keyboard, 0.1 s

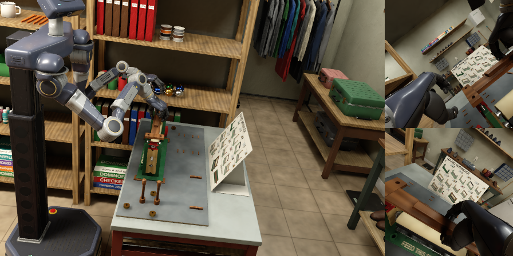R -54 865 1721, 0 99 10, 100 0 0, 35, tips 15 22 124, 24 71 125, 7 71 125, -10 43 56, -22 42 51. L -81 824 1947, 57 82 -11, -80 58 15, 41, tips 15 -19 124, 23 -74 125, 6 -74 125, -10 -40 66, -21 -40 59. Base. Camera 1114, 7 46 89, 99 -14 0

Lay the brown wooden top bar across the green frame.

R> d1 s1 j1 x15 L> x1
